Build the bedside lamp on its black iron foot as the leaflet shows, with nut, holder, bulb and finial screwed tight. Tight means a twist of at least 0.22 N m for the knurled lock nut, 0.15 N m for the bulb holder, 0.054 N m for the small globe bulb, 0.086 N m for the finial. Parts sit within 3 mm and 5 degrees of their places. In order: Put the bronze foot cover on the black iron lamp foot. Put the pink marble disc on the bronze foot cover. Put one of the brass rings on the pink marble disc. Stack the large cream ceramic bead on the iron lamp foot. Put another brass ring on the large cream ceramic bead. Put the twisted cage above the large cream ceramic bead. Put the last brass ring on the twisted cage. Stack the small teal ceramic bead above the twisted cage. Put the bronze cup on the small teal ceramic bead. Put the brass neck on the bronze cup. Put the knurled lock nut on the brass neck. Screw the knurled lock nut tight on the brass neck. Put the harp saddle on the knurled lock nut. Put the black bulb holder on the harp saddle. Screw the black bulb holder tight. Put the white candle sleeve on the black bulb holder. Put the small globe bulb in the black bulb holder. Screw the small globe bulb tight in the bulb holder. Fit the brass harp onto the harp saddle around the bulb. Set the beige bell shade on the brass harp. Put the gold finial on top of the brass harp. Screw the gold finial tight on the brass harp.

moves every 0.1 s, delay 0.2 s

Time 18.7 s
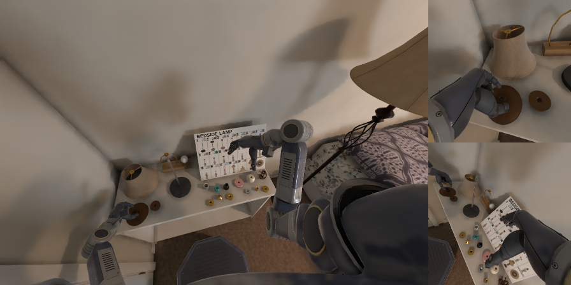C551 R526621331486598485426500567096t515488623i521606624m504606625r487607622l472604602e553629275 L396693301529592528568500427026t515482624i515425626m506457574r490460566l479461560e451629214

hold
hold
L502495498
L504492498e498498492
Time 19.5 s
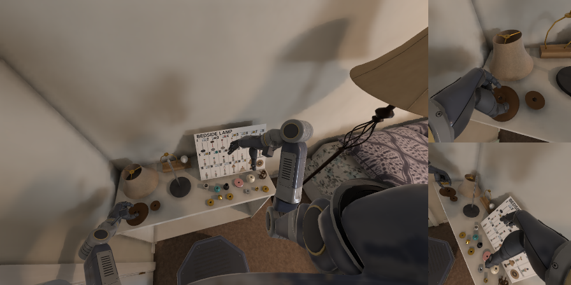C551 R526621331486598485426500567096t515488623i521606624m504606625r487607622l472604602e553629275 L398688300529592528568500427026t515482624i515425626m506457574r490460566l479461560e451628210

L500500500
hold
hold
L500500499
hold
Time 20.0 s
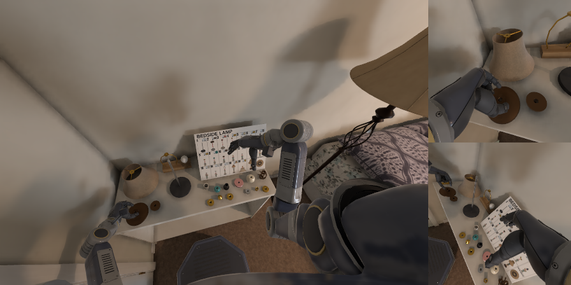C551 R526621331486598485426500567096t515488623i521606624m504606625r487607622l472604602e553629275 L397689301529591528568500427026t515482624i515425626m506457574r490460566l479461560e451629211

hold
L499505500
L498510500
L498513500
L498514500
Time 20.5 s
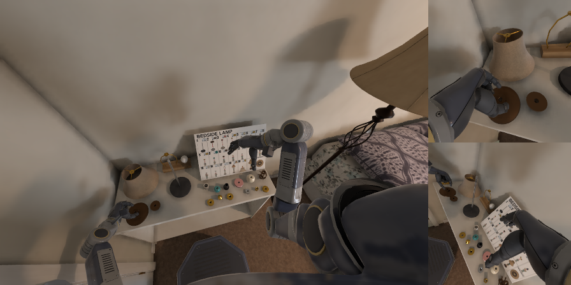C551 R526621331486598485426500567096t515488623i521606624m504606625r487607622l472604602e553629275 L397690301529591528568500427026t515482624i515425626m506457574r490460566l479461560e451629212

L498514500
L499513499
L500508499
hold
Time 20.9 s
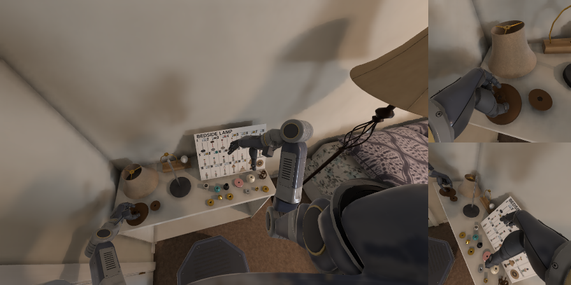C551 R526621331486598485426500567096t515488623i521606624m504606625r487607622l472604602e553629275 L396697302530591528568500427026t515482624i515425626m506457574r490460566l479461560e450630215

hold
hold
hold
L500495499
L501490499
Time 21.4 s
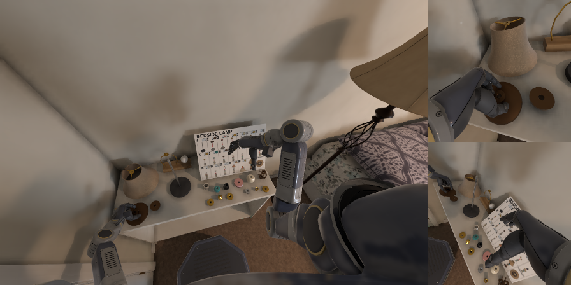C551 R526621331486598485426500567096t515488623i521606624m504606625r487607622l472604602e553629275 L396699302529591528568500427026t515482625i515425626m506457574r490460566l479461560e450630215

L502484498
L504481497
L505483496
L505488495
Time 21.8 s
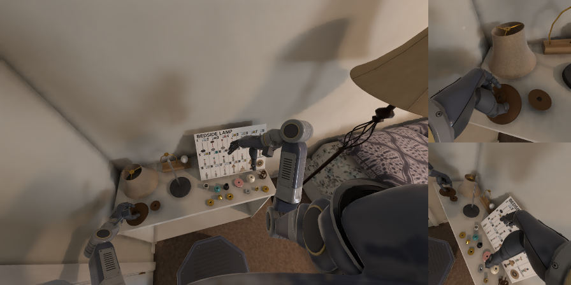C551 R526621331486598485426500567096t515488623i521606624m504606625r487607622l472604602e553629275 L396694301529591528568500427026t515482625i515425626m506457574r490460566l479461560e450630213

L503493497
hold
hold
hold
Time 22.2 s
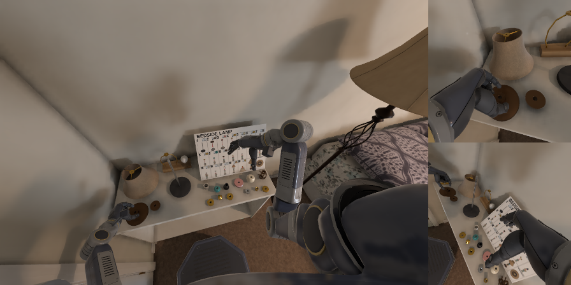C551 R526621331486598485426500567096t515488623i521606624m504606625r487607622l472604602e553629275 L398689300529592528568500427026t515482625i515425626m506457574r490460566l479461560e451628210

hold
L502495499
L502492498
L499498500
L497505504
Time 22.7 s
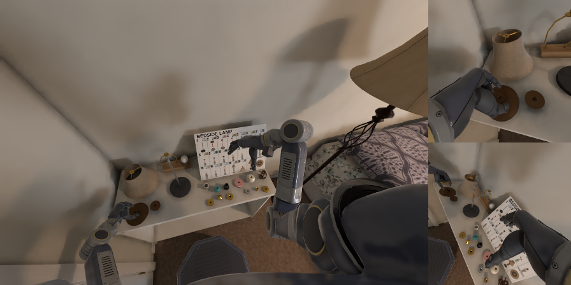C551 R526621331486598485426500567096t515488623i521606624m504606625r487607622l472604602e553629275 L398688300529591528568500427026t515482625i515425626m506457574r490460566l479461560e451628209

L497505504
L498502501
hold
hold
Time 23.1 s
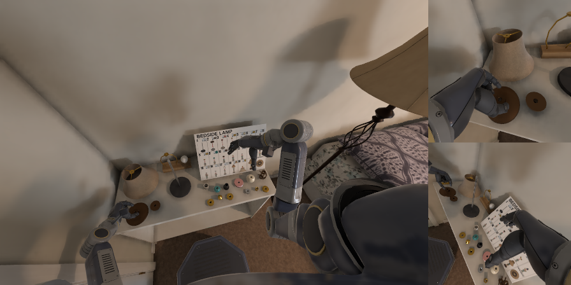C551 R526621331486598485426500567096t515488623i521606624m504606625r487607622l472604602e553629275 L397689301529591528568500427026t515482625i515425626m506457574r490460566l479461560e451629211

hold
L497504498
L494509497
L494511497
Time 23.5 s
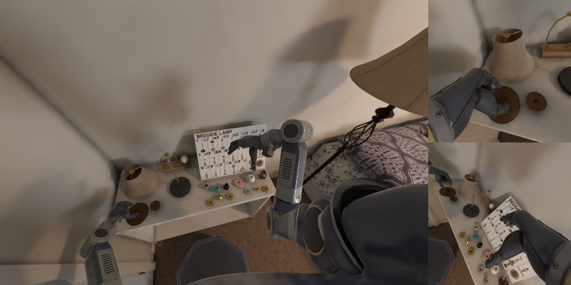C551 R526621331486598485426500567096t515488623i521606624m504606625r487607622l472604602e553629275 L397690301529591528568500427026t515482625i515425626m506457574r490460566l479461560e451629211

L495512497
L498513497
L499512498
L500508499
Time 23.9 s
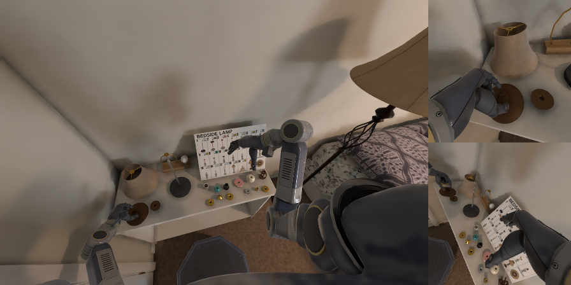C551 R526621331486598485426500567096t515488623i521606624m504606625r487607622l472604602e553629275 L394695300530591528568500427026t515482625i515425626m506457574r490460566l479461560e450630214

hold
hold
L500500499
hold
hold
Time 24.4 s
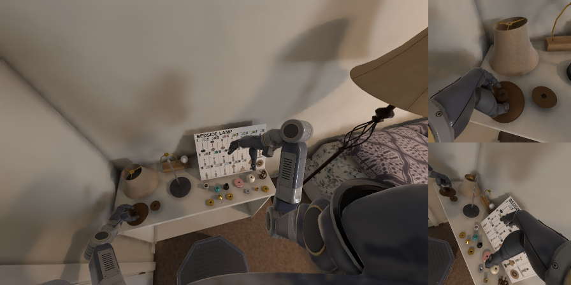C551 R526621331486598485426500567096t515488623i521606624m504606625r487607622l472604602e553629275 L394698300529591528568500427026t515482625i515425626m506457574r490460566l479461560e450630215

hold
Lt500495500i500505500
hold
Lt500495500i500505500
Lt500495500i500505500
Li500505500
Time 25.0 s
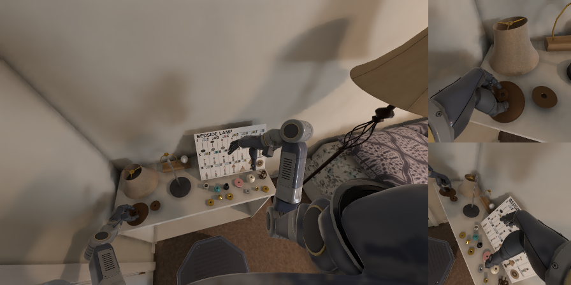C551 R526621331486598485426500567096t515488623i521606624m504606625r487607622l472604602e553629275 L394698300529591528568500427021t515478625i515428626m506457574r490460566l479461560e450630215

Lt500501500i500506500
Lt500497499i500503499
Lt500490498i501509498m500500498r500500498l500500498
Lt501482496i502514496m500500497r500500497
Lt501481495i502516495m500500497l501500497
L500496500t501481495i502517495m500500497r500500497l501499497
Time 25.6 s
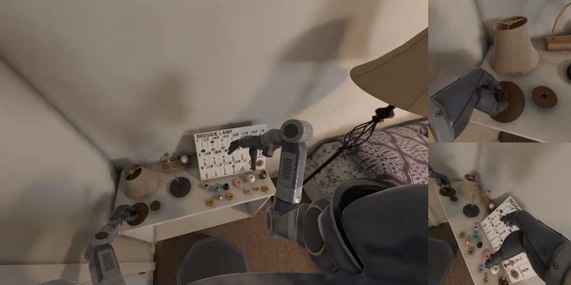C551 R526621331486598485426500567096t515488623i521606624m504606625r487607622l472604602e553629275 L394698300529591528568500427016t515476624i515433625m506457574r490460566l479461560e450630215

L500491500m500500497r500500497
L501482499t502482495m500500497l500500498
L502473499m500500497r500500497l500500498
L505465504501501500500
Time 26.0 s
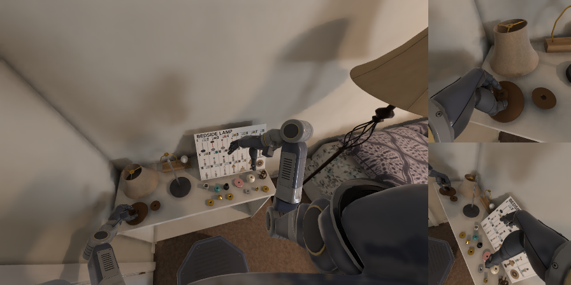C551 R526621331486598485426500567096t515488623i521606624m504606625r487607622l472604602e553629275 L394696300529591528568500427014t514474624i515433625m506457570r490460562l479460556e450630215

L512461510500503500500m500500497r500499497l500499498
L518459515500504500500
L521458518500504500500i503518495m500500497r500499498l500499498
L522458519500505500500
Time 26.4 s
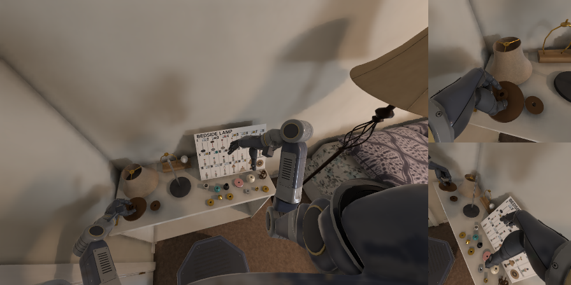C551 R526621331486598485426500567096t515488623i521606624m504606625r487607622l472604602e553629275 L398680303530592527566501425014t514474624i515433625m506457566r490459559l478459553e451629212

L522458519500505499500
L522458519500505499500m500499499r500499499l500499499
L522458518500505500500
L522458518501505500500
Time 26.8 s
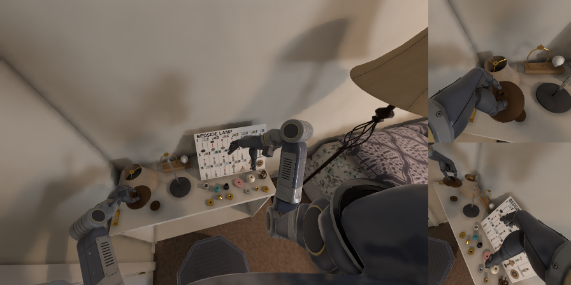C551 R526621331486598485426500567096t515488623i521606624m504606625r487607622l472604602e553629275 L406664311532591525562500421014t514474624i515433626m506457564r490459557l478459552e450630213

L522458519501505500500t503482495r500499499
L522458519500505500500
L522458519500505499500
L522458518500504499500
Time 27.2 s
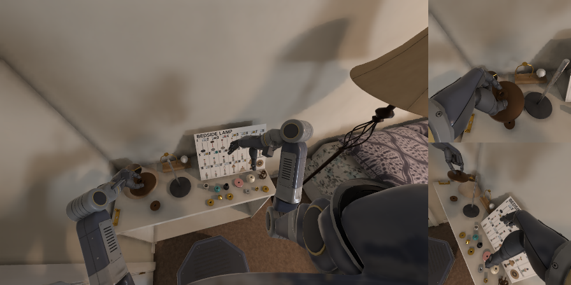C551 R526621331486598485426500567096t515488623i521606624m504606625r487607622l472604602e553629275 L416646319533591523556501417015t515474624i515433626m506456563r490458557l478458551e447632222

L522459518500504500500
L519464515500504500500
L514472511500504500500
L509482507
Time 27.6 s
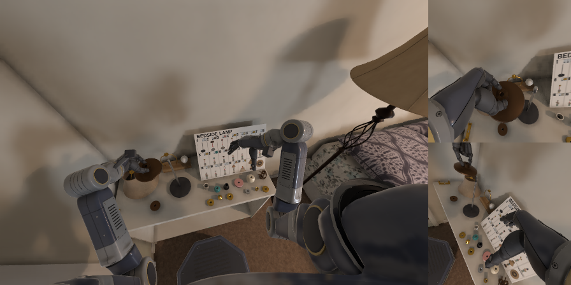C551 R526621331486598485426500567096t515488623i521606624m504606625r487607622l472604602e553629275 L427626328535591521550501413015t515474624i515433626m506456563r490457556l478458551e445632240

L504492503
L501497500
hold
hold
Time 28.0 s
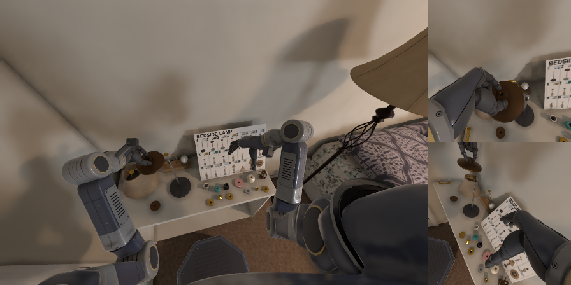C551 R526621331486598485426500567096t515488623i521606624m504606625r487607622l472604602e553629275 L430619331535592519547500412015t515474624i515433626m506456563r490457556l478458551e444630249

hold
L508499501
L517499503
L523499505
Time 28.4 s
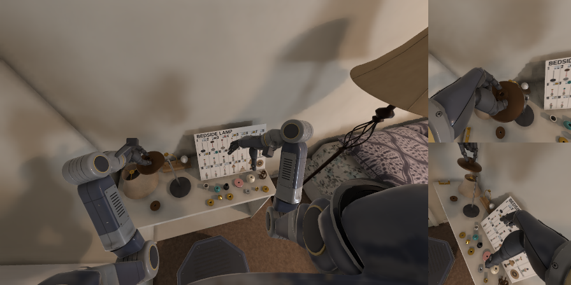C551 R526621331486598485426500567096t515488623i521606624m504606625r487607622l472604602e553629275 L431619331535591519548500412015t515474624i515433626m506456563r490457556l478458551e444630250

L525500506
L526500507
L524500506
L517501503
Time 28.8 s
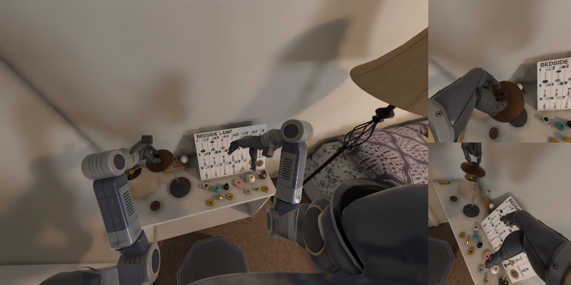C551 R526621331486598485426500567096t515488623i521606624m504606625r487607622l472604602e553629275 L439619334535592519547500412015t515474624i515433626m506456563r490457556l478458551e445630249

L509504501
L502506500
L500506499
L500506498
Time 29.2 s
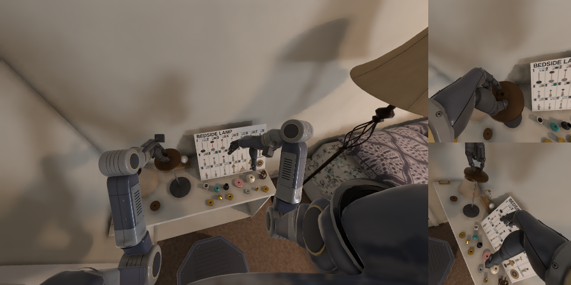C551 R526621331486598485426500567096t515488623i521606624m504606625r487607622l472604602e553629275 L447621336535592519547500412015t515474624i515433626m506456563r490457556l478458551e446630248

L500506498
L500504499
L500502499
hold
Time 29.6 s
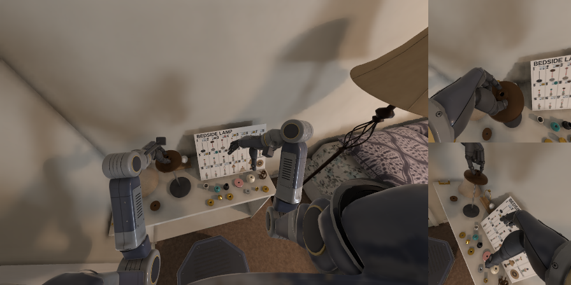C551 R526621331486598485426500567096t515488623i521606624m504606625r487607622l472604602e553629275 L447624336535591519547500412015t515474624i515433626m506456563r490457556l478458551e446631246

hold
hold
L500508499
L500517498
L500524498
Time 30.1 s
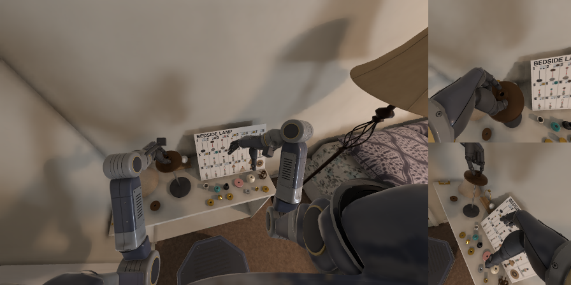C551 R526621331486598485426500567096t515488623i521606624m504606625r487607622l472604602e553629275 L447624336535591519547500412015t515474624i515433626m506456563r490457556l478458551e446631245

L500530499
L500538499
L500543499
L500545499
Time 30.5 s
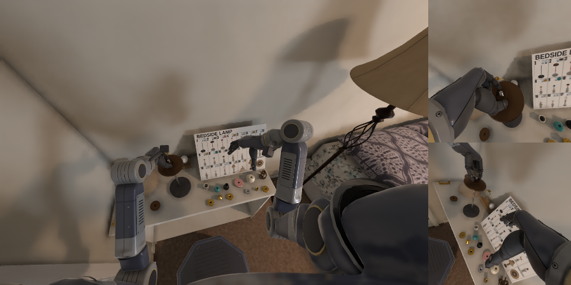C551 R526621331486598485426500567096t515488623i521606624m504606625r487607622l472604602e553629275 L447635336535592519547500412015t515474624i515433626m506456563r490457556l478458551e445632237

L500546499
L500546498
L500545499
L500546499
